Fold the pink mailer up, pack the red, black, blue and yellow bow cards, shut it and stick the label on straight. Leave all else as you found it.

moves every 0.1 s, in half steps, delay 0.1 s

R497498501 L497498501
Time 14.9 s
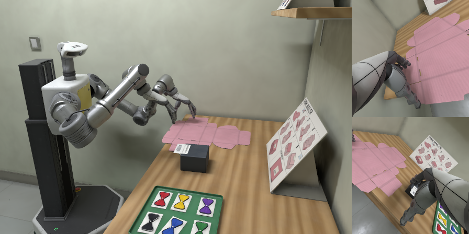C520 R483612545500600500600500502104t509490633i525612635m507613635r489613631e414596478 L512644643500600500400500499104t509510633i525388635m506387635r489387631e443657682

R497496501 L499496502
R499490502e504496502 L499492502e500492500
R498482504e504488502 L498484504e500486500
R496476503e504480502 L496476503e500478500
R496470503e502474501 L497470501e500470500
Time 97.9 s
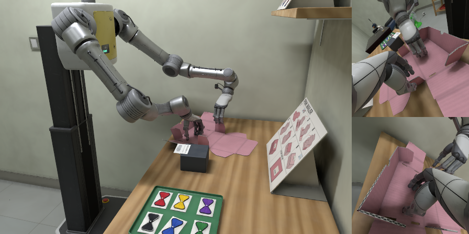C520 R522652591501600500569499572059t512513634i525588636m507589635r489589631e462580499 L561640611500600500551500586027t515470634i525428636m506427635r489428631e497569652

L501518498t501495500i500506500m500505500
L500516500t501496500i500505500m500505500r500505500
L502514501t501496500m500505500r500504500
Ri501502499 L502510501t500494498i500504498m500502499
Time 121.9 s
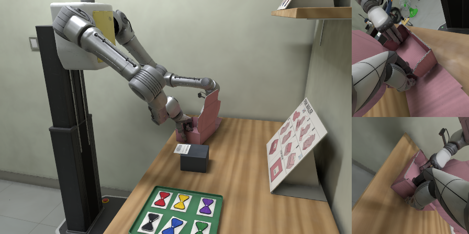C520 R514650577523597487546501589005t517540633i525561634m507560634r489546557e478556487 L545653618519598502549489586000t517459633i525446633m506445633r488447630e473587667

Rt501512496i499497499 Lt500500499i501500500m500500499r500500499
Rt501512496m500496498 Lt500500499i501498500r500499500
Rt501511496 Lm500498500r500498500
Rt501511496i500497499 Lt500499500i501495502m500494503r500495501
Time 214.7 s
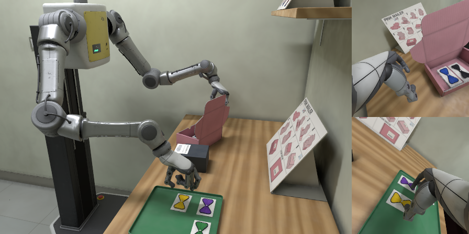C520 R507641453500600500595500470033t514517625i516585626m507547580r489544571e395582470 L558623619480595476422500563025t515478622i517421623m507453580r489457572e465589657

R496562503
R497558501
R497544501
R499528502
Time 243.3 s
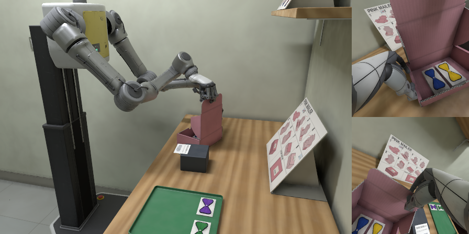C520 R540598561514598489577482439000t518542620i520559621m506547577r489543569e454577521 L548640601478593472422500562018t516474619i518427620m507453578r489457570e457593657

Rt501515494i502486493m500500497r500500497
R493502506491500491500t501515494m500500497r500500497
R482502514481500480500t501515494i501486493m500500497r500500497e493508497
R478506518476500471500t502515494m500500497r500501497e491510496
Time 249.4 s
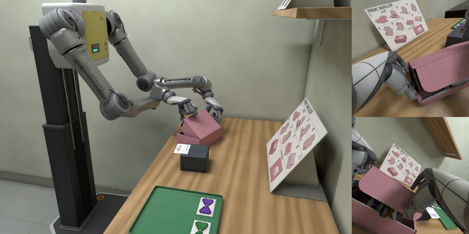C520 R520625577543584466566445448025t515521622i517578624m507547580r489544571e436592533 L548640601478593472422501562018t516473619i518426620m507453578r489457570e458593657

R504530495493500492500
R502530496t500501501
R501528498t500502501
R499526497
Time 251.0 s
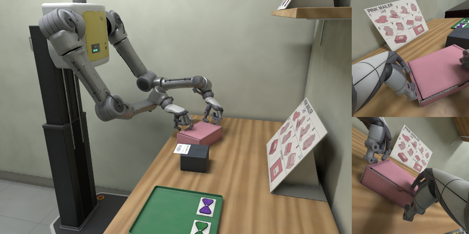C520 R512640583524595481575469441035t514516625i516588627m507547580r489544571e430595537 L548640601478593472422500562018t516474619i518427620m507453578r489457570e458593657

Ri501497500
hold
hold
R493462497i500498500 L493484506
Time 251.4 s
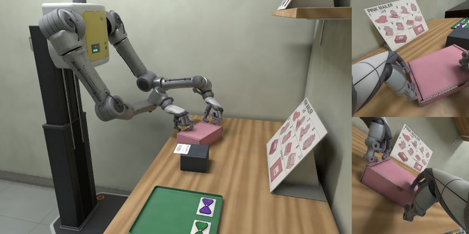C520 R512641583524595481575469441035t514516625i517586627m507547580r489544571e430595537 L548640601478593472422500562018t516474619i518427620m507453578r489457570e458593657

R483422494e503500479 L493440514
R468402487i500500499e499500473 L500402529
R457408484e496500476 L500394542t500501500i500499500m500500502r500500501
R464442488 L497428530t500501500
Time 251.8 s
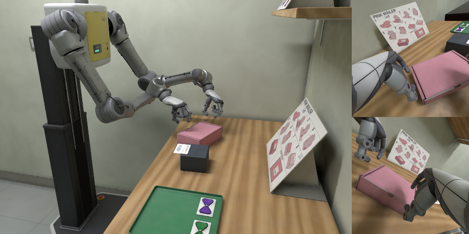C520 R508624581524595481575469441034t514515625i517585626m507547580r489544571e429596532 L548625607478593472422500562024t515477622i517422623m507453579r489457570e458592662

R484478492 L499470513r500500501
R497498496 Li500499501
hold
hold
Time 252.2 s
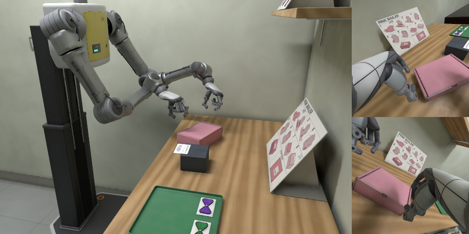C520 R506622580524595481575469441034t514516625i517585626m507547580r489544571e429596531 L548622608477593472422500562025t515478622i517421624m507453580r489457571e459591664

hold
R494498499 L494496499
R492496498 L494496499
hold
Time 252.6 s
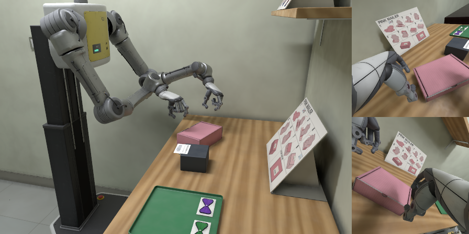C520 R505621580524595481575469441034t514516625i517585626m507547580r489544571e429596531 L548621608477593472422500562025t515478622i517420624m507453580r489457571e459591664

L496500498
hold
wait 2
Rt499498502i500504503m500500504
Rt498491507i502513508m499505524
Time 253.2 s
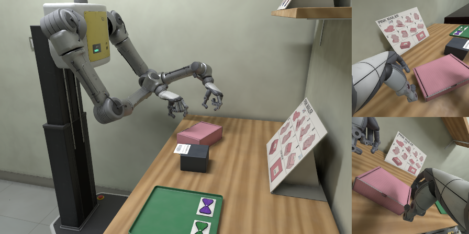C520 R505621580524595481575469441035t514515625i517585626m507547580r489544571e429596531 L548621608477593472422500562025t515478622i517420624m507453580r489457571e458592664

Rt496482509i504521509m498530547
Rt496479505i507519505m499557546
Ri506508500m501556526
Rt499493498i505504499m502532505
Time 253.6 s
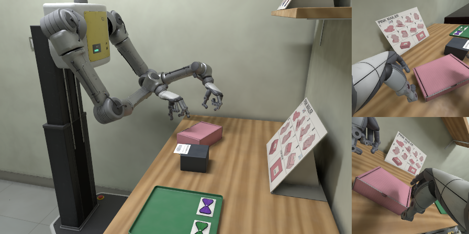C520 R505621580524595481575469441089t509494634i522610636m505589634r489544571e429596531 L548621608477593472422500562025t515478622i517420624m507453580r489457571e458592664

Rm501514500
Rm501506500
Rt500499500
R497500496t500502501i500499500m500498500 L499498497500504500500t500499500i500502500
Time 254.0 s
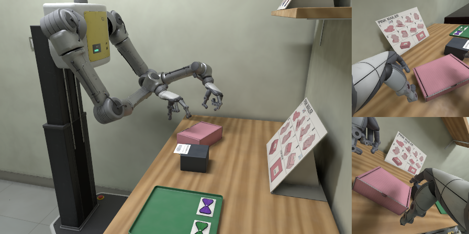C520 R505621580524595481575469441104t509490633i526612635m507612635r489544571e429596531 L548621608477593472422500562025t515478622i517420624m507453580r489457571e458592664

R495502482499496497500 L501500487499516497500t500497500i500504499m500500499
R491504467496494494500t501504501 L504504478500530496500t500499500i500502500m500501500
R488506459497492492500t501503500i500500499m500497500 L506504472501538494500t500498500i500502500m500501500
R486506458497492492500t501504500i500501499m500495500 L506504472501540494500t500494499i501506499m500500498r500500498
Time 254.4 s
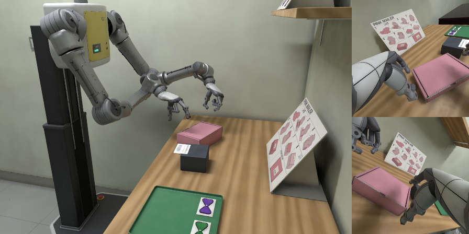C520 R504622576527594480575466444098t509493634i525606637m507610635r489544571e426597525 L548622606475594475431501573022t515476622i517423624m507453580r489457571e464588664

R487506456497492492500t501503500i500503498m500495500 L506504472499540493500t500498500i500501500m500499500r500500501
R488506459495492491500t501504500i500503498m500495500e487496443 L506504472498538495500t500496499i500504499r500499500
R488504459495492491500t501504500i501499498m500496500e490494442 L506504472500538496500t500500501i500499501r500500501
R488504459495492491500t500504500i501507498e487494443 L506504472501538494500t500499500i500501500m500500501
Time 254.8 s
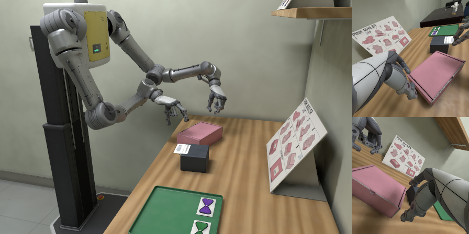C520 R503623568534592479576460449088t510499634i525603638m507603635r489544571e423597514 L550624600473595482454504589016t516472622i518427623m507453580r489456571e474581661

R487506456497492492500t500513501i500501500m500493500r500500497 L505504471501540494500t500499500i500501500
R488506459497492492500t500502500i500503499m500497500r500499500 L505504471499540493500t500495499i501505498m500500498r500500498
R486506458497492492500t500502499i500496499m500496500r500500501 L504502473499540493500t500498500i500502500m499500500r501500500
R486506458495492491500t500500499i500494498m500497500 L504504473501538494500t500496499i500504499m500500499r500500499
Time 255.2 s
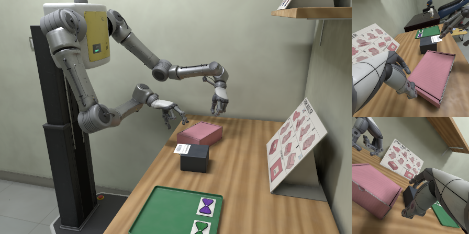C520 R501624560540589480577455455080t511506634i525605637m506598635r489543571e419596503 L552625595473596490481505598012t516469622i518430622m507453579r489457570e483574654

R486506460495490491500t501503500i500495498m500496500e485486447 L504504473500538496500t500500501i500499501m500500501r500500501
R487506461497490492500t501504500i500495499m500496500e487482448 L504504473500536496500t500498500i500502500
R487508461497492492500t501504500i500494500m500496500e484482450 L503500484500524496500t500492498i501508497m500500498r500499498
R486508460497492492500t501504500i500494500m500495500e482484454 Lt500499500i500501500m500500501r500500501
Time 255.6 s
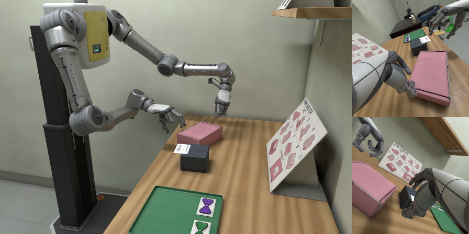C520 R499626552547586480577449461071t512509634i525598635m506593635r489544572e415592493 L553627590475597496508506600010t517467622i518431623m507453579r489457571e491564644

R485508462495492491500t501504500i500494500m500496500e482482454 Lt500502501r500500501
R485508462495492491500t501505500i500494500m500495500e484482455 Li499496502
R487508463497492492500i500494500e483480457
R487510461497492492500t501504500i500495500m500496500e482480458 Lt500501500
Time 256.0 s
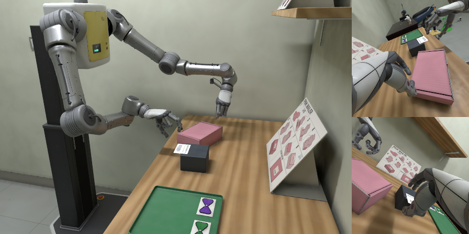C520 R497627543553582480576444467058t513514634i525590635m506588635r489544572e411589483 L553627590476597497509506599009t517467622i518431623m507453580r489456571e491564645

R487510461497492492500t501504500i500495500m500496500e484478459
R486512460494492493500t500504500i500498500m500498500r500500499e486476460 L496498500
R485510462495492491500t501512499i500494500m500494499r500500497
R487510463495492491500t500501500i500498500m500498500r500499500
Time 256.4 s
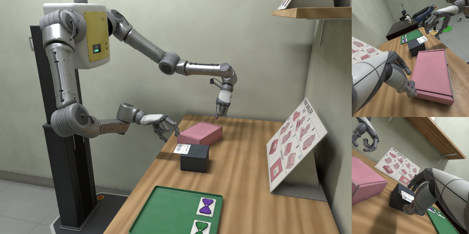C520 R495630535558579481574439473049t513519634i525584635m506584635r489544571e407584475 L553627590476597497509505599010t517468622i518431623m507453580r489456571e491564645

R487510463497490492500t500501500i500496500m500496500r500500501
R487510461497490492500t500501501i500496500m500496501
R487510461497492492500i500496500
R487510461497492492500t500503500i500496500m501495500
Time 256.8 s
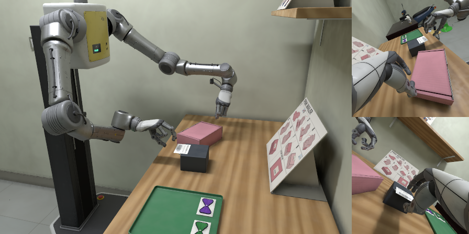C520 R492632528564575484572434479039t514523634i525579635m506578635r489544571e403580468 L553627590476597497509505599010t517468622i518431623m507453580r489456571e491564645

R487510463497492492500t501504500i500496500m501495500e495476473
R486510465496492494500t501504500i500496500m500496500e498476475
R490506478497496496500t500501500i500499500m500499500
R497502492499498497500t500507498i500496499m500495498r500500499
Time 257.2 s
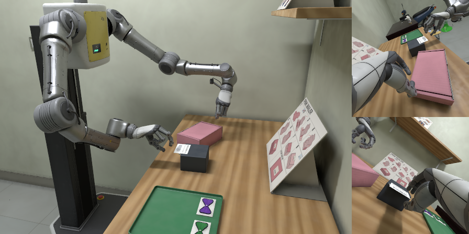C520 R490634520569571485570430485029t515528634i525574635m507573636r489544571e401575463 L553627590476597497509505599010t517468622i518431623m507453580r489456571e491564645

Rt500501500i500499500m500499500r500499500
R499498502t500503500i500499500m500498500r500499500
Rt500509498i500496499m500496499r500500498
Rt500499500i500501500m500501500r500501500
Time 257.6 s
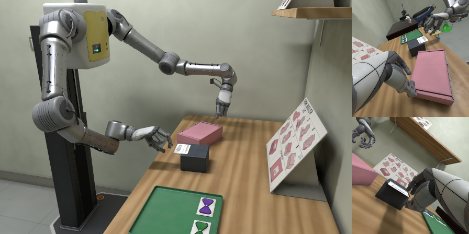C520 R490634520569571486569429485024t515531634i525572635m507570635r489543571e401575463 L553627590476597497509505599010t517468622i518431623m507453580r489456571e491564645

R499498502t499496501i500501501m500503501 L496498503
R501496503 L498498504
hold
hold
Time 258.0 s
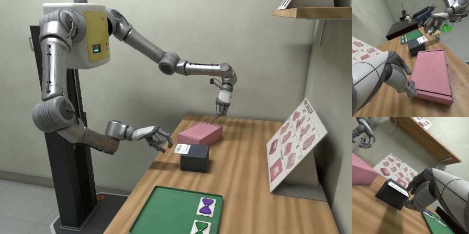C520 R490634520569571486569429485026t515529634i525572636m507572636r489544571e402575463 L554627590476597497509505599010t517468622i518431623m507453580r489456571e491564644

hold
R512504499
R527510495
R537510491
R539508492
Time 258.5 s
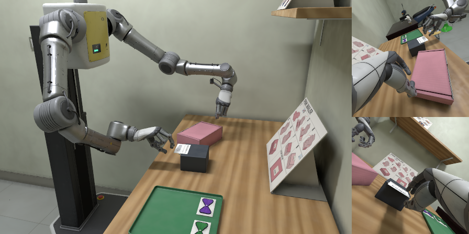C520 R494635519569571486569429485027t515529634i525572636m507572636r489544571e404576464 L554627590476597497509505599010t517468622i518431623m507453580r489456571e491564644

R536504493
R534502494t500502500i500498500m500498500e528498506
R521496497t500504499m500498499
R506494501t501511498i500495499m500495498r500500498
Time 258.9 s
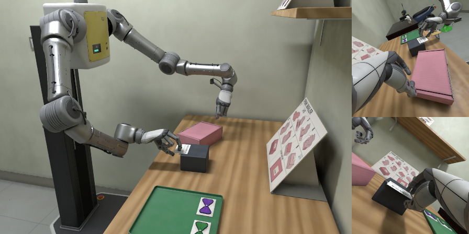C520 R502637517569571486569429485025t515530634i525571636m507571636r489544571e408575465 L554627590476597497509505599010t517468622i518431623m507453580r489456571e491564645

R496494503t500502500i500497500m500497500r500499500
R496492500t499500500i500498499m500499500
R496492500t500510497i499493498m499495498r500500499
Rt500500501i500498500m500498500r500500501
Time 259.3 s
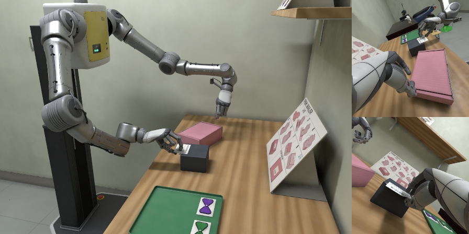C520 R502635517569571486569429485016t516535633i525567635m507567635r489543571e408575465 L554627590476597497509505599010t517468622i518431623m507453580r489456571e491564645

R496494503t500500501i501499501m500497501
R496494503t500498502i501499501r500500501
R496492503t500502501i500496501m500496501
Rt501504500i500495500m500496500
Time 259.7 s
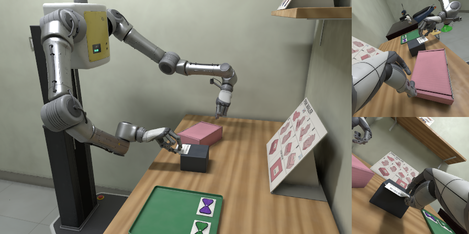C520 R502635517569571486569429485010t516537634i526564635m507564635r489543571e408575464 L554627590476597497509505599010t517468622i518431623m507453580r489456571e491564645

R497494501t501505500i500494500m500495500
Rt501505500i500494500m500495500
R497492501t501504500i500495500m500495500
R496486503t500503499i499497499m500499499
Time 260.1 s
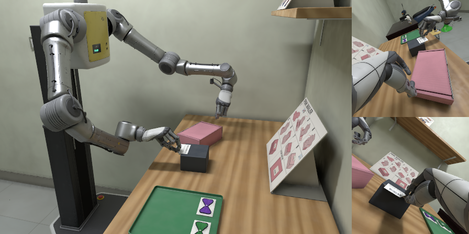C520 R501634517569571486569429485000t517542635i526558636m507558636r489543571e407574464 L554627590476597497509505599010t517468622i518431623m507453580r489456571e491564645

R497476501t502517493i498492496m499493495r500500498
R497468501t504531486i496487494m499488493r500500497
R494456499t505539480i496487493m499485491r500500497
R493442501t505540479i497490495m499486492r500500497e504478482
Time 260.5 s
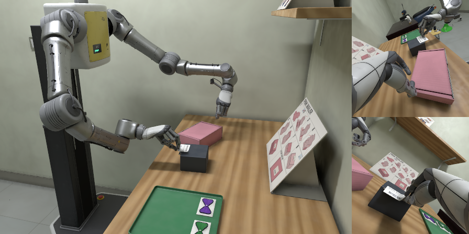C520 R502631517569571486570430485000t517541635i524552634m507556634r489543569e407573462 L554627590475597497509505599010t517468622i518431623m507453580r489456571e491564645

R488428501t504534482i497485493m499485492r500500497e504472478
R492424503t503533483i497481491m502488494r500500497e502472477
R496446503t503533483i495481491r500501497e501482485
R499476502t503534482i492485493m499485491r500501497
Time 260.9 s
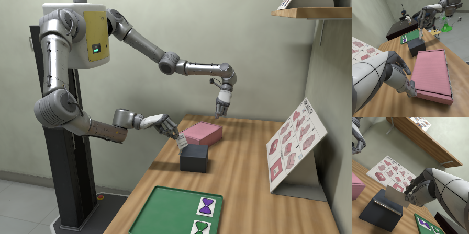C520 R500616517569571486569429485000t518544634i529554635m506556635r489543565e406567458 L553627590476597497509505599010t517468622i518431623m507453580r489456571e491564644

Rt503534482r500501497
Rt503534482
R501496507500502500500t503534482m496485491r500501498
R518478533506508501500t504534482i492486493
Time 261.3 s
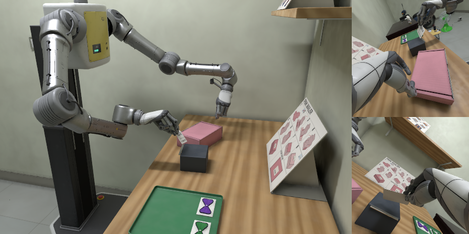C520 R500615517569571486569429485000t518544634i529553635m509556635r489545562e407568458 L554627590476597497509505599010t517468622i518431623m507453580r489456571e491564645

R536462561513512501500t504534482r500502499e545538545
R540462585517516501500t504534482e556552568
R534474598517518501500t504534482e557562586
R531488603519518502500t504534482e554564601 L496498503
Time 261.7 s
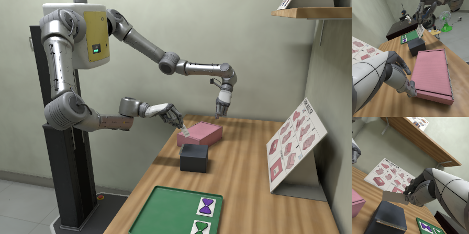C520 R507609530567573486568432472000t518544634i529553635m508556635r489547560e416578471 L554627590476597497509505599010t517468622i518431623m507453580r489456571e491564644

R532500601518516504500t504534482e552560606
R536508597517516501500t504534482e549550611
R540516594517516501500t505534482e548542615
R546522590517516501500t505534482i492485493e546532614
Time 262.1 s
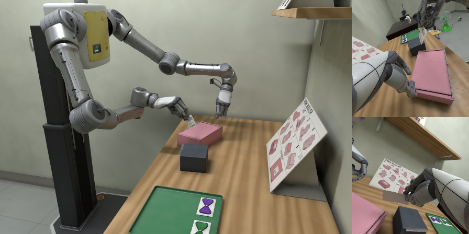C520 R514610550564576488565438456000t518544634i529553635m508556635r489547560e425588493 L554627590476597497509505599010t517468622i518431623m507453580r489456571e491564645

R550526587518516504500t505534482e544524613
R551530584518516504500t505534482i494483492e542514613
R550530577517516501500t505533483i498480491e537506606
R533518548511510501500t504533483m498487493
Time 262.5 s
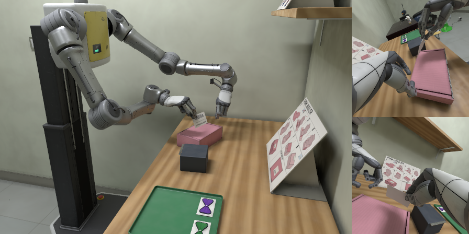C520 R524616568561579490560446441000t518545634i522556636m508554634r489547560e434592516 L554627590476597497509505599010t517468622i518431623m507453580r489456571e491564645

Rt504533483i498480490
Rt504533483
Rt504533483
Rt504533483m503488493
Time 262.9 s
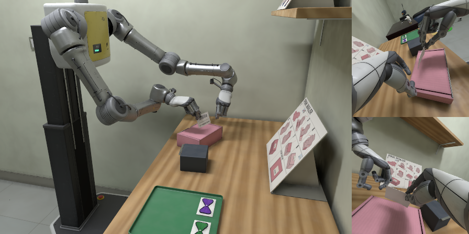C520 R527618572560579490559448438000t518545634i524556636m502553634r489547560e434592519 L554627590476597497509506599010t517468622i518431623m507453580r489456571e491564645

Rt503533483
R498500499t503533483
R499500497t503533483
Rt502533483
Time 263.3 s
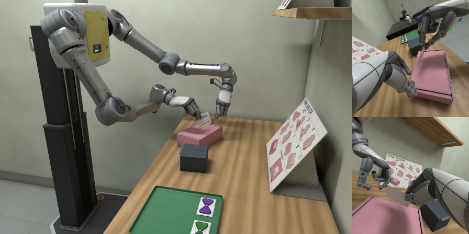C520 R527618572560579491559448438000t518545634i524556636m504554634r489547560e434592519 L554627590476597497509506599010t517468622i518431623m507453580r489456571e491564645

Rt502533483
Rt502533483
Rt501533483
R498504499498494499500t501533483
R498514499493486501500t501533483
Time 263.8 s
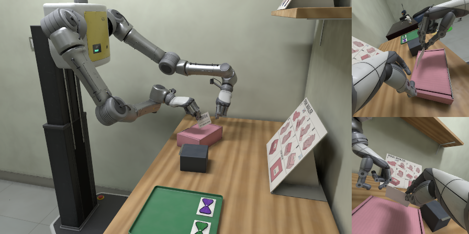C520 R527618572560579491559448438000t518545634i524556636m504554634r489547560e434592518 L554627590476597497509506599010t517468622i518431623m507453580r489456571e491564645

R501522498488478501500t501533483
R501526498487474500500t500533483
R499520497488478501500t500533483
Rt500533483
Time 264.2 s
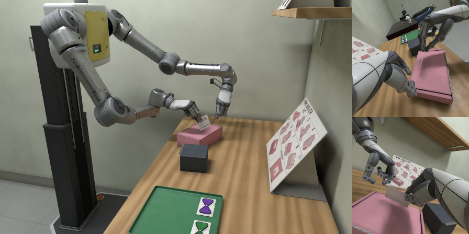C520 R528623572561579493567444452000t518545634i524556636m504554634r489547560e435591512 L554627590476597497509506599010t517468622i518431623m507453580r489456571e491564645

R497500501t500533483
Rt499533483
Rt499532483
R496502498499500497500t499532483m501488493
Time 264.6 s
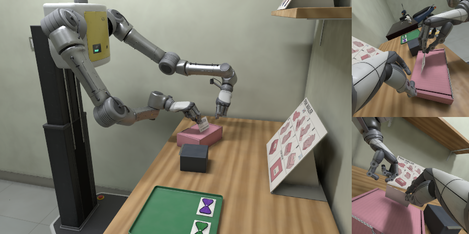C520 R528624572561579494569443455000t518545634i524556636m504554634r489547560e435591512 L554627590476597497509506599010t517468622i518431623m507453580r489456571e491564645

R496510500t499532483
R489516504500502496500t498532483
R485514508t498532484m498489494
R484514510t498532483e500502509
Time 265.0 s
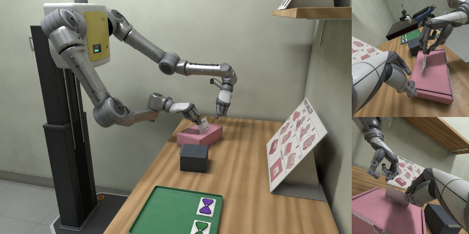C520 R527626573562578493567442455000t518545634i524556635m507554634r489547560e433592513 L554627590476597497509505599010t517468622i518431623m507453580r489456571e491564645

R484516510t498532483m500488493
R485520508t498532483m503487492
R486522507t497532483
R489518504t497532483
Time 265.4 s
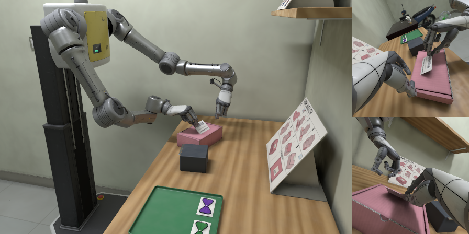C520 R524630574563578493567442454000t518545633i524556636m504554634r489547560e432593515 L554627590476597497509505599010t517468622i518431623m507453580r489456571e491564645

Rt496532484m501488493
Rt496532483
Rt496532483
Rt496532484m499489494
